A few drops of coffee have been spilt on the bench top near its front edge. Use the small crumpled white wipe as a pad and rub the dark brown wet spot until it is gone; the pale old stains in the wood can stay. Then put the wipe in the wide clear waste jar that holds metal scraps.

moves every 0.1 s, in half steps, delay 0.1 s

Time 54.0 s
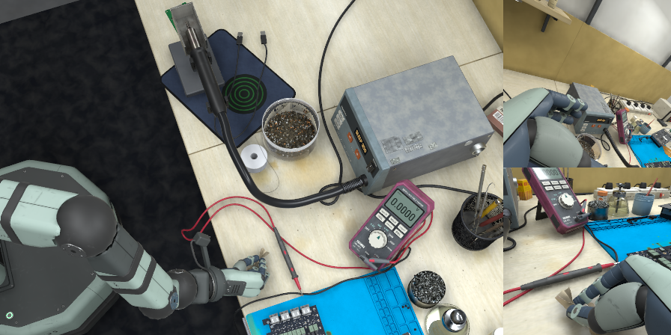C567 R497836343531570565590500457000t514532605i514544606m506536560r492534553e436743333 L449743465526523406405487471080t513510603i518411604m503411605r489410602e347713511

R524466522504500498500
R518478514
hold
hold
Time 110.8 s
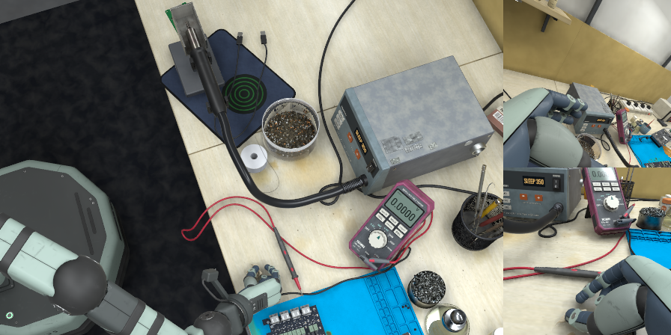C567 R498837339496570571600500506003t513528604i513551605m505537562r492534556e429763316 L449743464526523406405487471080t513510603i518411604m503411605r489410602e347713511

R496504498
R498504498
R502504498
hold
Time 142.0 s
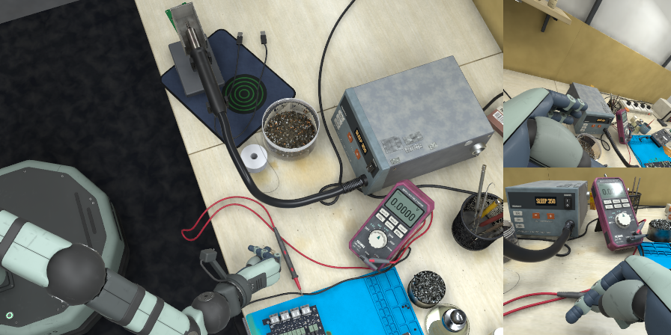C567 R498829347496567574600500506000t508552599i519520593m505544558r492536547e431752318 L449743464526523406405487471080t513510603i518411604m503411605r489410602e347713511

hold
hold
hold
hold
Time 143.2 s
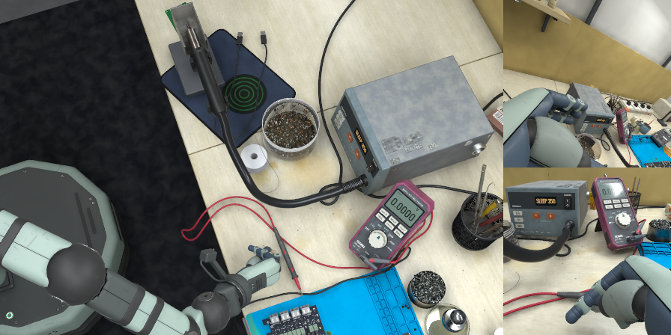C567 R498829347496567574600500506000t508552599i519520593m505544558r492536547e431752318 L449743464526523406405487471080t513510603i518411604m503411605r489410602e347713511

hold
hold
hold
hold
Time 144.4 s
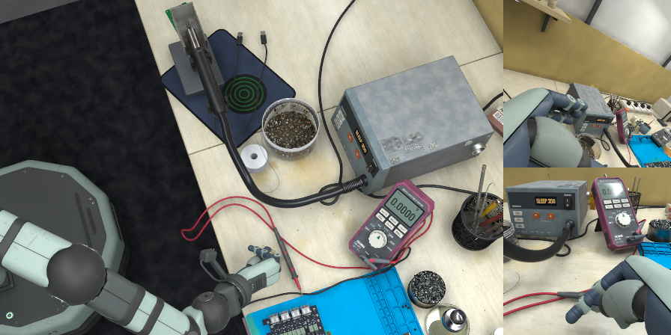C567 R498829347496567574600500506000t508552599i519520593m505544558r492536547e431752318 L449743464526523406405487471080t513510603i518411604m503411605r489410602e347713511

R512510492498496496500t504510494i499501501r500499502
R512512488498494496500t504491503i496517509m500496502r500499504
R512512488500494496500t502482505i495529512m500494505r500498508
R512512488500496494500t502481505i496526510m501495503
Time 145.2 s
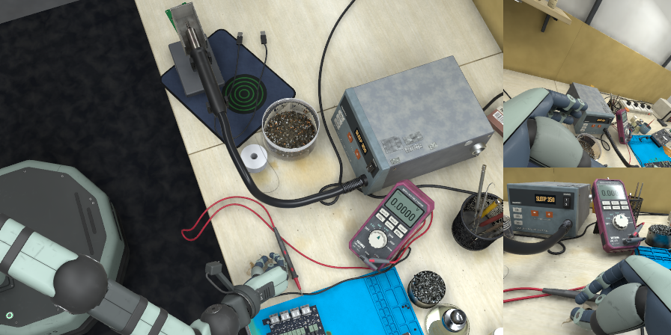C567 R501832343495569572599494512000t509531604i513550605m505538562r492534555e429763317 L449743464526523406405487471080t513510603i518411604m503411605r489410602e347713511

R512512488500496494500
R508510490
Rt501500500
hold
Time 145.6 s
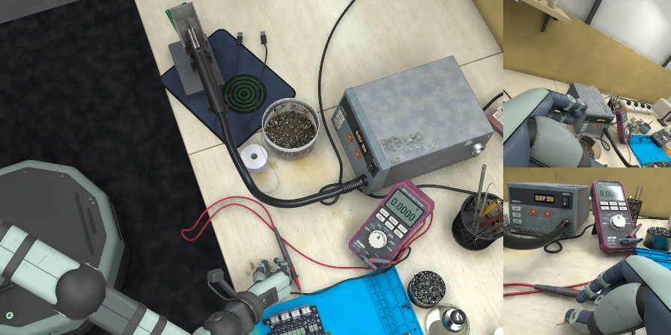C567 R502833341496569572599491514003t512528604i513551605m505537562r492534556e427772316 L449743464526523406405487471080t513510603i518411604m503411605r489410602e347713511

hold
hold
hold
R508506500
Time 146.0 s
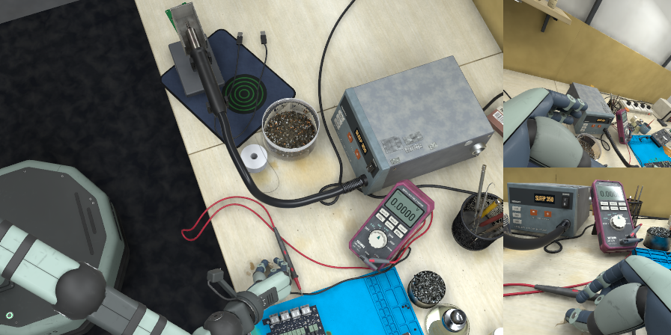C567 R502833341496569572599491514003t513528604i513551605m505537562r492534556e427772316 L449743464526523406405487471080t513510603i518411604m503411605r489410602e347713511

hold
hold
hold
hold
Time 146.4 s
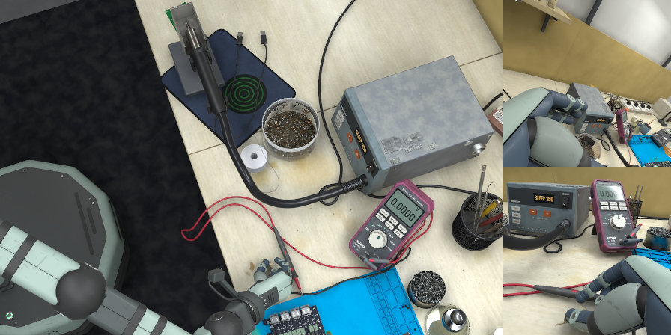C567 R503833341496569572599491514003t513528604i513551605m505537562r492534556e427773316 L449743464526523406405487471080t513510603i518411604m503411605r489410602e347713511

R506514504498494496500
R504524498496492492500
R502526490
R504518488500498498500
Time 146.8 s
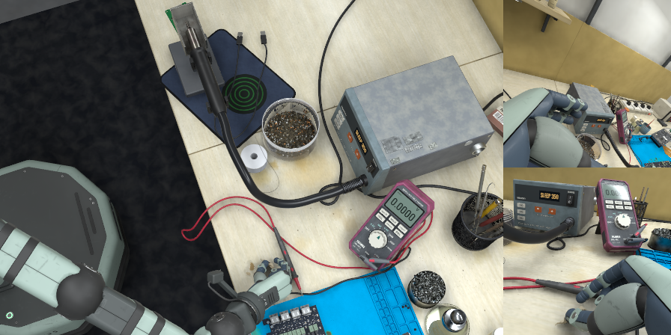C567 R502836340496571570598488518003t513528604i513551605m505537562r492534556e424780317 L449743464526523406405487471080t513510603i518411604m503411605r489410602e347713511

R502514494
R500512498
R496510498
R492508498
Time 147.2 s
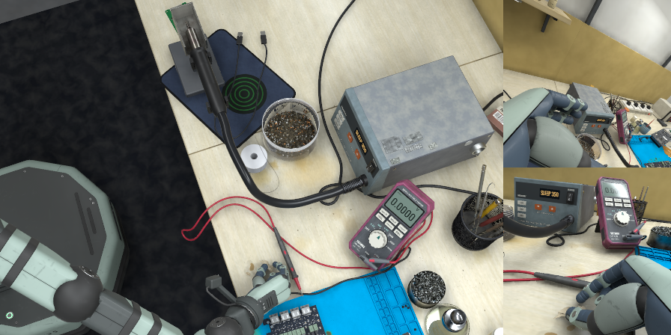C567 R502837339496571571598487518001t514530604i513551605m505537562r492534556e424781317 L449743464526523406405487471080t513510603i518411604m503411605r489410602e347713511

R490508500t498497501
R490506498
R490506496t497496501
R490506494t497495501
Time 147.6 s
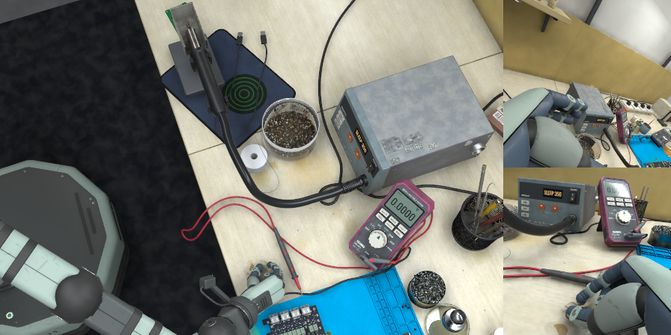C567 R499837339496571571598487518001t514530604i513551605m505537562r492534556e425778316 L449743465526523406405487471080t513510603i518411604m503411605r489410602e347713511

R490506496
R490508496t497495501
R490508496
R490508496t497495501
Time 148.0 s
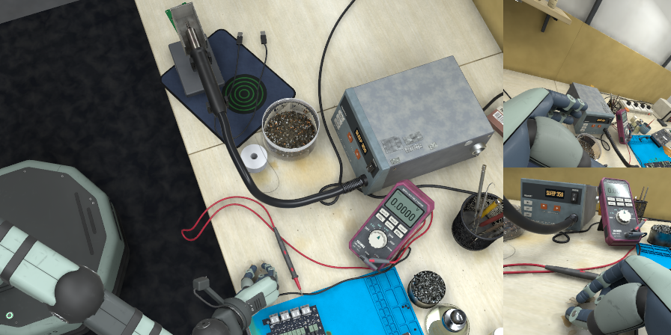C567 R496837339496570571598487518001t514530604i513551605m505537562r492534556e426772315 L449743465526523406405487471080t513510603i518411604m503411605r489410602e347713511

R490506496t496494501
R492506498
R494504498
R496500498
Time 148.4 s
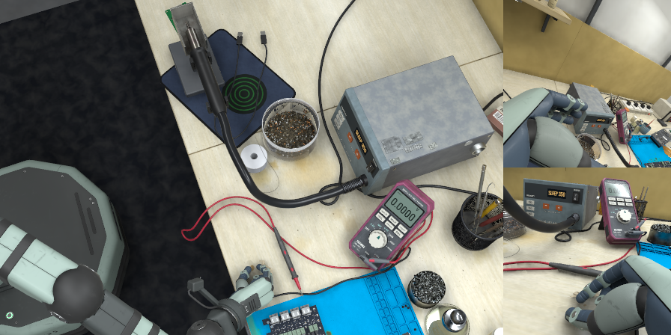C567 R494837338496570571598487518002t513529605i513551605m505537562r492534556e427769314 L449743465526523406405487471080t513510603i518411604m503411605r489410602e347713511

R496492498t496495500
R498486500498500500500
R500490500t501501500
Rt503504500
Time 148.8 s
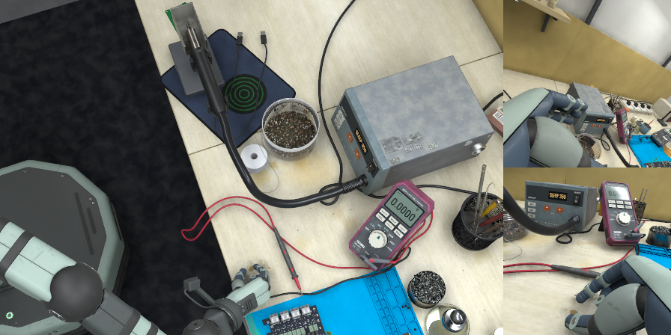C567 R492835338496571571598488518007t509524605i513551605m505537562r492534556e428764314 L449743464526523406405487471080t513510603i518411604m503411605r489410602e347713511

R504502500
hold
Rt501499499i500502500
R510498504500506506500t500494500i499506501
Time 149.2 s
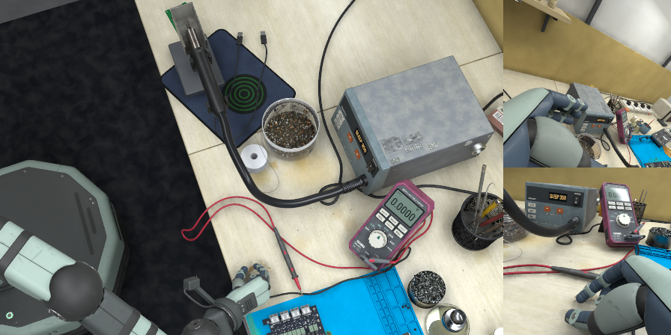C567 R492834338496571570598488518003t512528605i513551605m505537562r492534556e428762314 L449743464526523406405487471080t513510603i518411604m503411605r489410602e347713511

R520492506500510512500t500491500i499509500
R528494508498514514500t500491500i500509500
R532500508498514512500
R532504508498510510500
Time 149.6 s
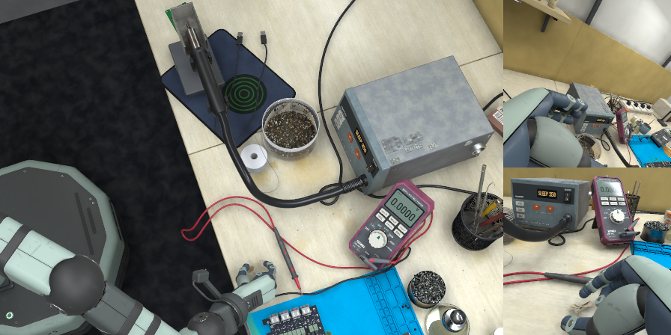C567 R496833339496571571599495510017t512519605i513560605m505537562r492534556e429759315 L449743464526523406405487471080t513510603i518411604m503411605r489410602e347713511

R528506506500508508500
R516506504
hold
hold
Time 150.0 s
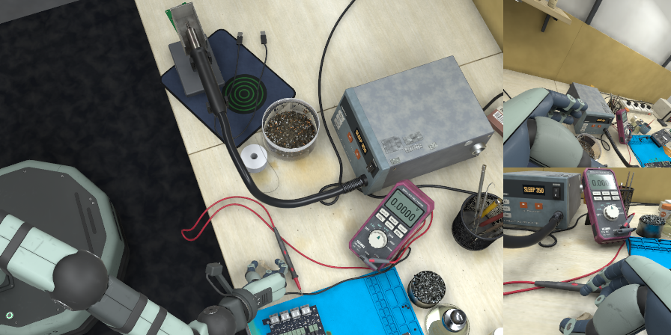C567 R500833340496570571600500506019t512517604i513562605m505537562r492534556e430759317 L449743464526523406405487471080t513510603i518411604m503411605r489410602e347713511

hold
hold
hold
R502504502
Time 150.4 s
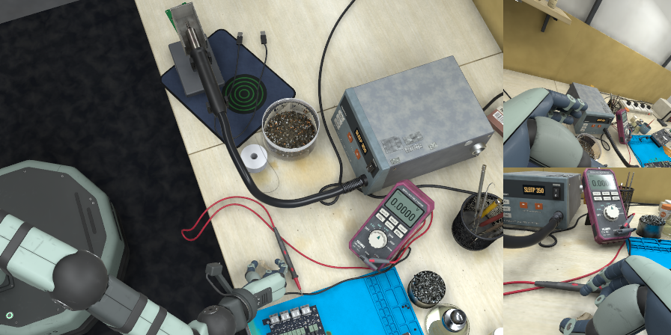C567 R500833340496570571600500506019t512517604i513562605m505537562r492534556e430759317 L449743464526523406405487471080t513510603i518411604m503411605r489410602e347713511

hold
hold
hold
R502512498t500504500i500497500
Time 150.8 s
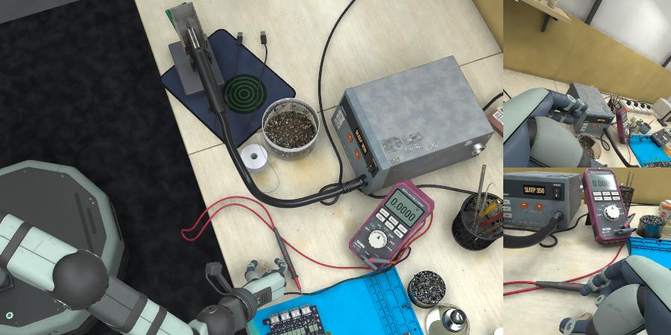C567 R500833340496570571600500506019t512517604i513562605m505537562r492534556e430759317 L449743464526523406405487471080t513510603i518411604m503411605r489410602e347713511

R502520496t500506500i500496500
R502524496i500496500
R504520500t500504500i500495500
R504512502t500501500i500499500
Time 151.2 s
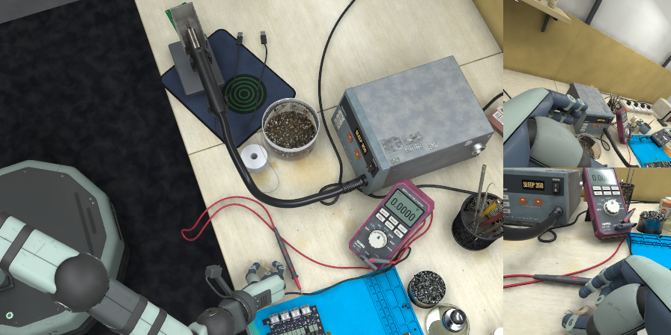C567 R500836340496570571600500506012t513522604i513558605m505537562r492534556e430762317 L449743464526523406405487471080t513510603i518411604m503411605r489410602e347713511

R504508500i500499500m500500499r500500499
R504506500t500501500i500498500m500500501r500500499
Ri500498500m500500499
Ri500499500m500500501r500500501
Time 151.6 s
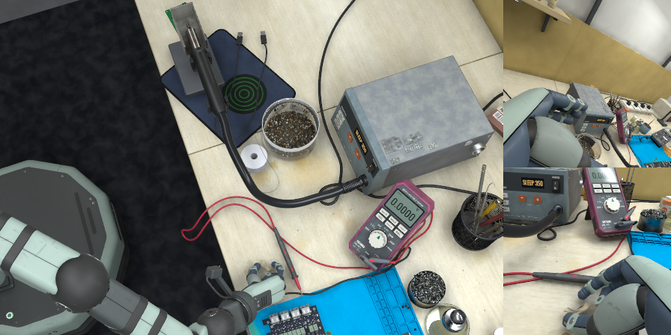C567 R500837340496570571600500506010t513523604i513556605m505537562r492534555e430764317 L449743464526523406405487471080t513510603i518411604m503411605r489410602e347713511

Rt500501500i500499500m499500500r500500501
Rm500500501
hold
Rt500501500i500499500
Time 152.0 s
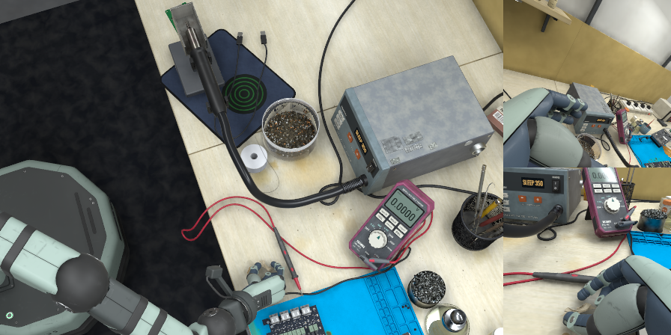C567 R500837340496570571600500506008t513524604i513555605m505536563r492534556e430764317 L449743464526523406405487471080t513510603i518411604m503411605r489410602e347713511

R506504498t500505500i500495500
R508504496
R508506494t500505500i500495500
R508504494t500505500i501495500
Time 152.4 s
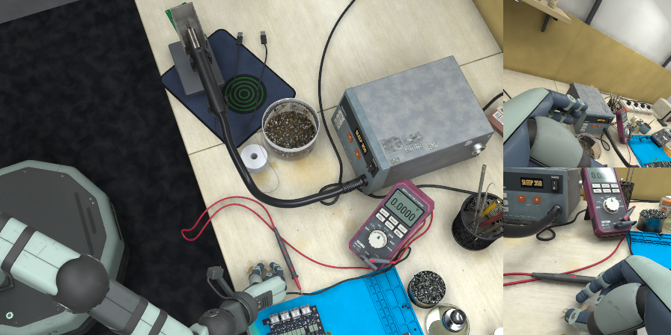C567 R500837339496570571600500506002t513528605i513550606m505537563r492534556e429765317 L449743464526523406405487471080t513510603i518411604m503411605r489410602e347713511

R508504496t500504500i501495500
Rt500505500i501494500
Rt499505500i500495499
Rt499505500i500494499
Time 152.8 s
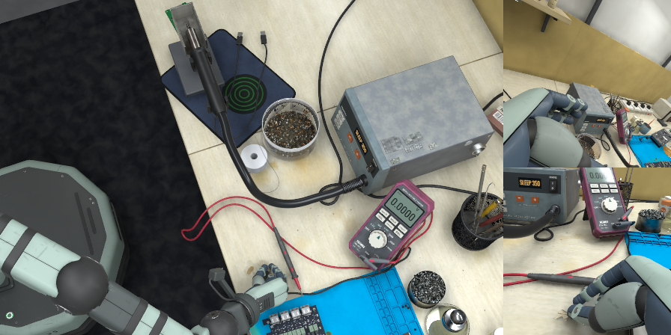C567 R501837339496570571600500506000t513533605i514545606m505537563r492534556e429766317 L449743464526523406405487471080t513510603i518411604m503411605r489410602e347713511

Rt500506500i501495499
Rt501507499
Ri500498500
Ri500496498m500500499r500500499
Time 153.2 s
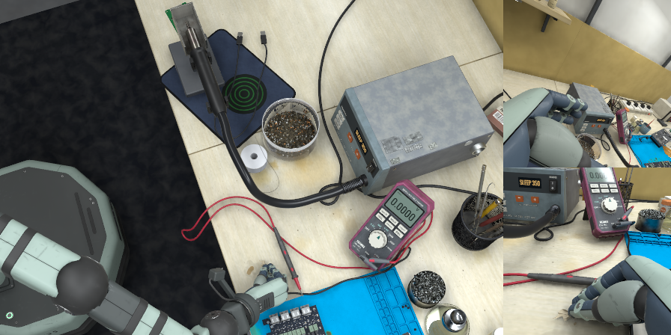C567 R501837339496570571600500506000t512535606i514543606m505537563r492534556e429766317 L449743464526523406405487471080t513510603i518411604m503411605r489410602e347713511

hold
Rm500500498
Ri501495499r500500499
R504502500
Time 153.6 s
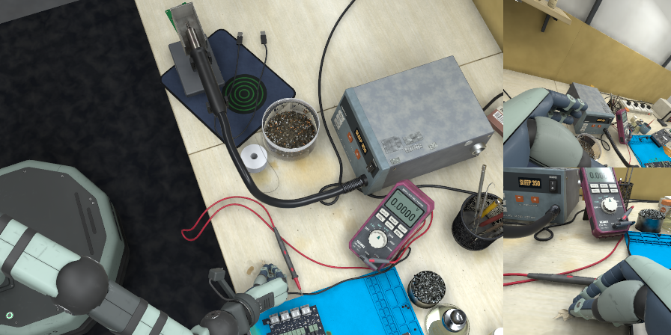C567 R501837339496570571600500506000t512536606i514545606m505537561r492534555e429766317 L449743464526523406405487471080t513510603i518411604m503411605r489410602e347713511

R504496500
R502488500
R498480500
R492476502502500502500
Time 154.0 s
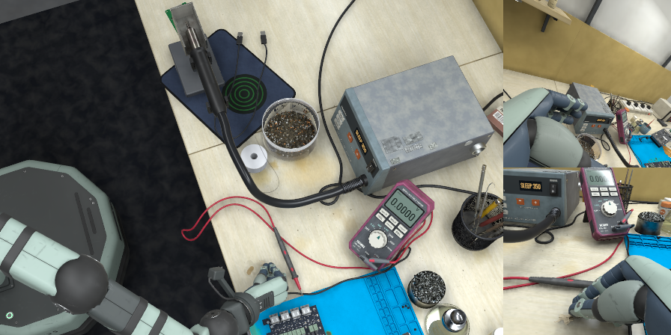C567 R501834339496570571600500506000t512536606i514545606m505537561r492534554e429764317 L449743464526523406405487471080t513510603i518411604m503411605r489410602e347713511

R486480508504500502500
R482486512504500500500
R488494510
Rt500501499i500497499
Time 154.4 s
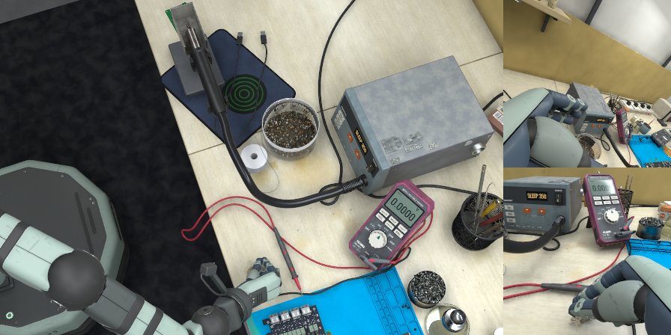C567 R497830341496569573600500505000t512536606i514545606m505537561r492534554e430755316 L449743464526523406405487471080t513510603i518411604m503411605r489410602e347713511

Rm500500501r500500501
hold
Rt501504499
Rt501504499
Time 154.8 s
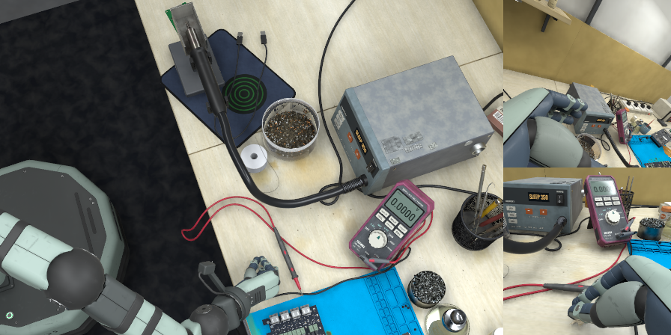C567 R497830341496569573600500506000t512534605i514543605m505537561r492534555e430754316 L449743464526523406405487471080t513510603i518411604m503411605r489410602e347713511

hold
hold
hold
Rt500503499
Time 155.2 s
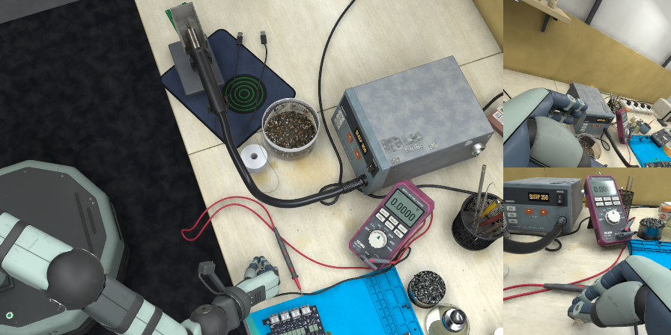C567 R497830341496569573600500506000t512534606i514543605m505537562r492534555e430754316 L449743464526523406405487471080t513510603i518411604m503411605r489410602e347713511

hold
hold
hold
hold
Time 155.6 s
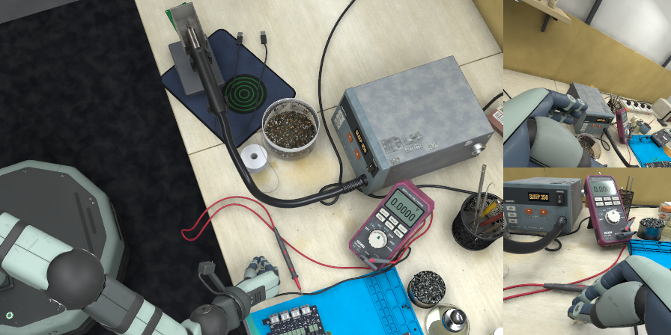C567 R497830341496569573600500506000t512533605i514543605m505537562r492534555e430754316 L449743464526523406405487471080t513510603i518411604m503411605r489410602e347713511

hold
hold
hold
hold
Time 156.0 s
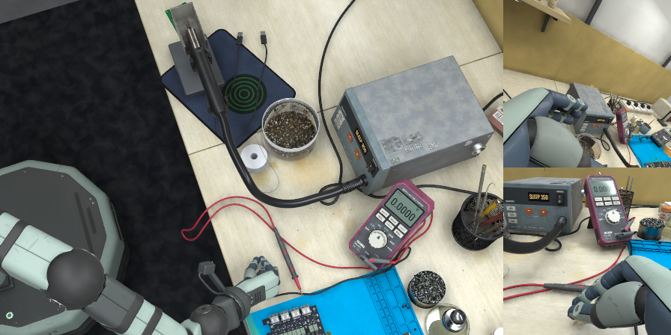C567 R497830341496569573600500506000t512533605i514543605m505537562r492534555e430754316 L449743464526523406405487471080t513510603i518411604m503411605r489410602e347713511

hold
hold
hold
hold
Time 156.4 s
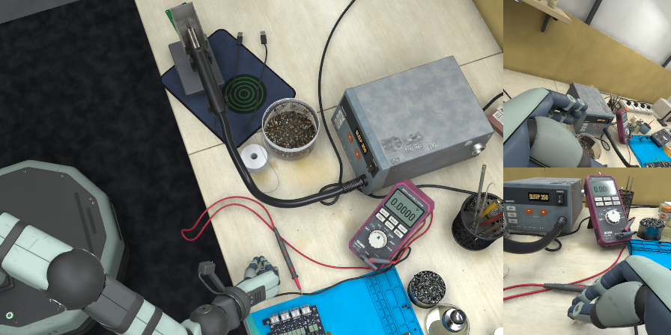C567 R497830341496569573600500506000t512533605i514543605m505537562r492534555e430754316 L449743464526523406405487471080t513510603i518411604m503411605r489410602e347713511

hold
Ri501500500
hold
hold
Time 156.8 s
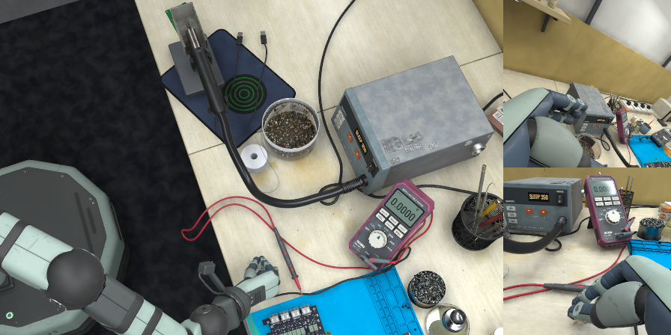C567 R497830341496569573600500506000t512533605i514543605m505537562r492534555e430754316 L449743464526523406405487471080t513510603i518411604m503411605r489410602e347713511

hold
hold
hold
Ri499499500
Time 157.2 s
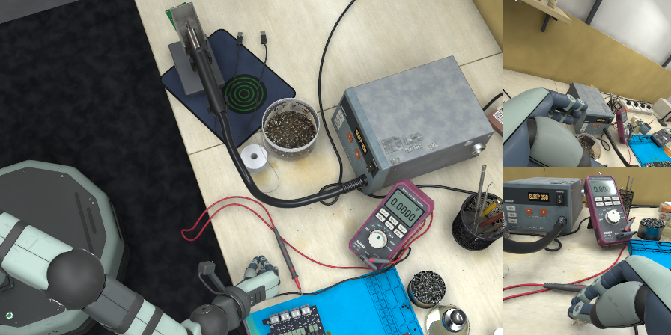C567 R497830341496569573600500506000t512534605i515543605m505537562r492534555e430754316 L449743464526523406405487471080t513510603i518411604m503411605r489410602e347713511

hold
hold
hold
Rt501503499
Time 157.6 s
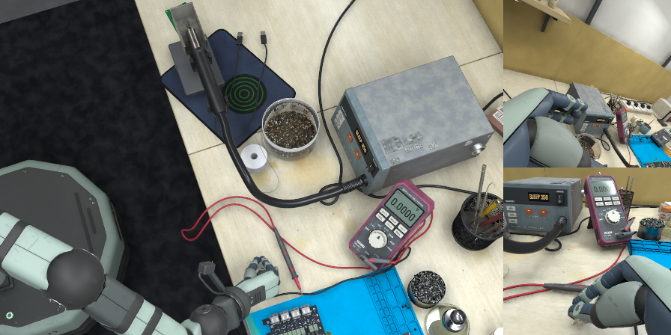C567 R497830341496569573600500506000t512534605i514544606m505537562r492534555e430754316 L449743464526523406405487471080t513510603i518411604m503411605r489410602e347713511

hold
Ri501497499
hold
Rt500504499r500500499
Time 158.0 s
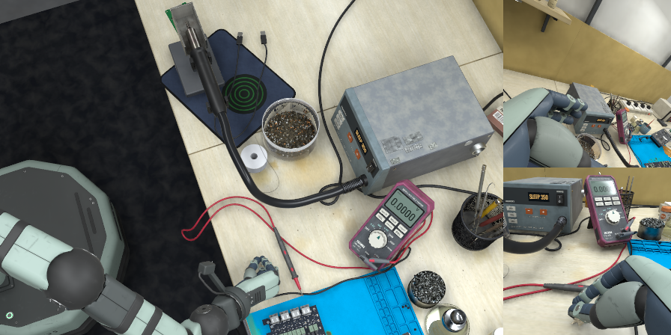C567 R497830341496569573600500506000t512534605i514544606m505537562r492534555e430754316 L449743464526523406405487471080t513510603i518411604m503411605r489410602e347713511

Rm500500499
R510506502500498498500
R524510502500492492500i500497499
R534516501498488490500
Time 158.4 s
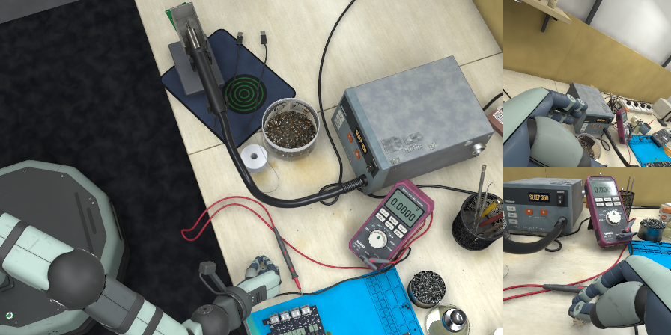C567 R498830341496569573600498507000t512535605i514544606m505537561r492534554e430755316 L449743465526523406405487471080t513510603i518411604m503411605r489410602e347713511

R532520504498488490500
R528522512498490490500
R522524508498492490500
R516526502500494492500t501503499
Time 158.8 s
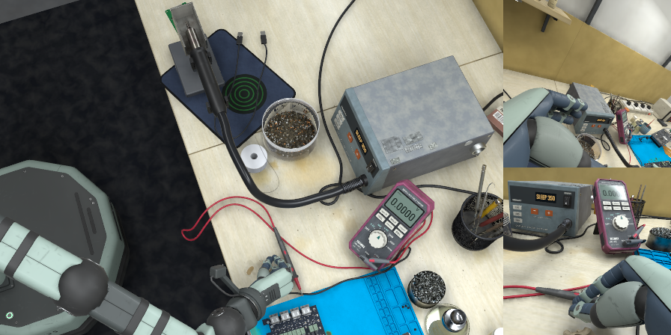C567 R504833342495570571598491515000t512535605i514544606m505537561r492534554e428771317 L449743464526523406405487471080t513510603i518411604m503411605r489410602e347713511

R510526492500496494500e480550506
R508516494
R504510498
R502508500
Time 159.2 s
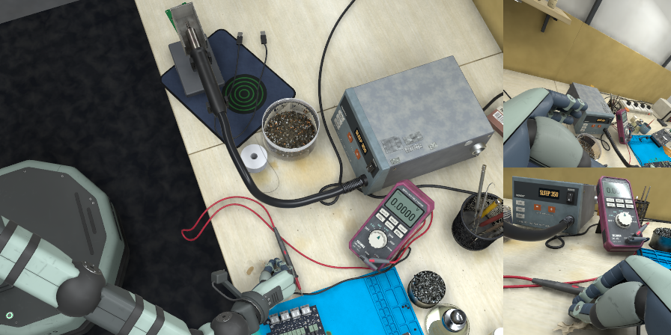C567 R504837341496571570598488518000t512535605i514544606m505537561r492534554e424783319 L449743464526523406405487471080t513510603i518411604m503411605r489410602e347713511

R498506498
R494506498e498494490
R492506498e500490490
R492506498t500505499i501496499e502486488
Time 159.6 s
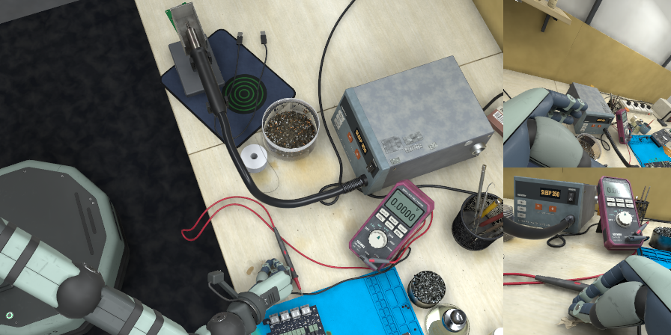C567 R502837341496571570598488518000t513535605i514544606m505537561r492534554e424783319 L449743464526523406405487471080t513510603i518411604m503411605r489410602e347713511

R492506500e508476490
R492506500t500505499i501495498e512468492
R492506496t500505499e512464494
R492506494
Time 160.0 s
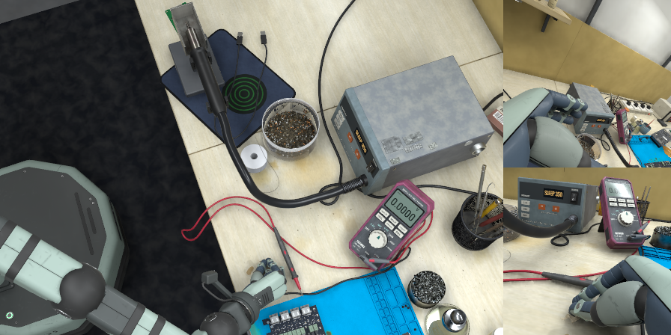C567 R499837341496571571598488518000t513536605i514545606m505537561r492534554e426777317 L449743465526523406405487471080t513510603i518411604m503411605r489410602e347713511

R496504494
R502502498
R506500500
R506502500
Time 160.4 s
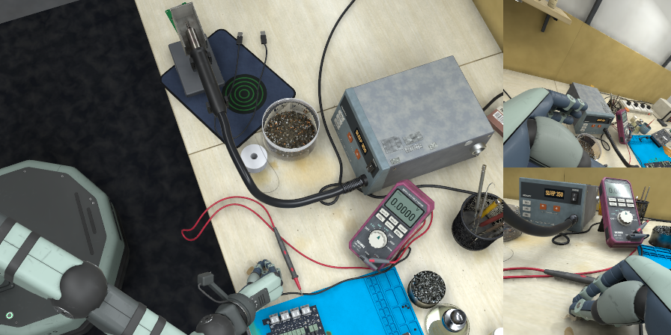C567 R498837341496571571598488518000t512536605i514545606m505537561r492534554e427774317 L449743464526523406405487471080t513510603i518411604m503411605r489410602e347713511

hold
hold
hold
hold
